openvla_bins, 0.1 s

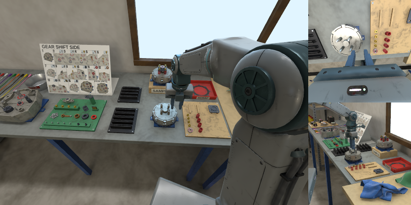R 105 18 654, 0 69 72, 100 4 -4, 26. Base. Head 21 46. Camera 617, 0 -69 -72

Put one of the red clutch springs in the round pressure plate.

145 134 122 128 128 128 60 128 128 128 128 128
